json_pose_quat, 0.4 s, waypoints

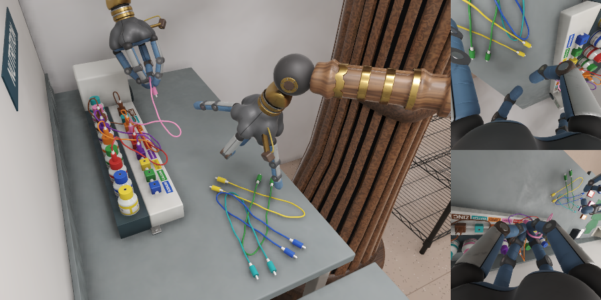R 587 -265 1081, -10 44 -89, 56 77 32, 0, tips 0 -10 178, 14 -1 179, 0 8 179, -7 0 179. L 479 39 1001, 19 -43 -88, 92 40 0, 26, tips 0 23 163, 145 0 158, 0 -23 163, -147 0 157. Base. Camera 861 629 1562, -40 -67 -63, -86 51 1
{"right": {"position": [0.587, -0.265, 1.081], "rotation": [0.115, -0.273, -0.933, -0.204], "gripper": 0.000, "thumb": [0.000, -0.010, 0.178], "index": [0.014, -0.001, 0.179], "middle": [0.000, 0.008, 0.179], "ring": [-0.007, 0.000, 0.179]}, "left": {"position": [0.479, 0.039, 1.001], "rotation": [0.205, 0.533, 0.810, -0.133], "gripper": 0.026, "thumb": [0.000, 0.023, 0.163], "index": [0.145, 0.000, 0.158], "middle": [0.000, -0.023, 0.163], "ring": [-0.147, 0.000, 0.157]}, "base": [0.000, 0.000, 0.000]}

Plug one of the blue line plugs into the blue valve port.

{"right": {"position": [0.666, -0.366, 1.084], "rotation": [0.039, -0.297, -0.950, -0.089], "thumb": [0.000, 0.008, 0.166], "index": [-0.015, 0.000, 0.159], "middle": [0.000, -0.020, 0.159], "ring": [0.021, 0.000, 0.158]}, "left": {"position": [0.464, 0.172, 0.961], "rotation": [0.099, 0.508, 0.854, -0.059], "thumb": [0.000, 0.023, 0.162], "index": [0.147, 0.000, 0.158], "ring": [-0.146, 0.000, 0.157]}}
